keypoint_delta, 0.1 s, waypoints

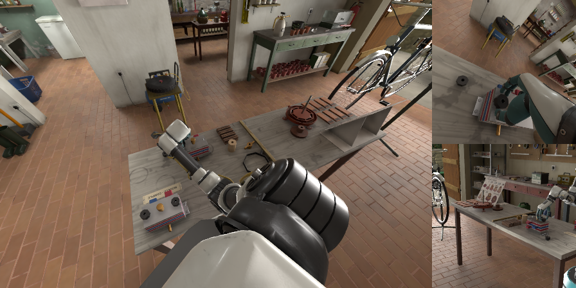R -182 607 531, 1 100 0, -19 0 98, 39, tips 15 20 124, 23 74 126, 6 74 125, -10 40 66, -21 39 60. Base. Head -50 49. Camera 729, 0 75 66, 100 0 0

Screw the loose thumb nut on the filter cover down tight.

R501500500528501512465501490t500500500i500501500m500500500r500500500l501500500 B499500500 E503501
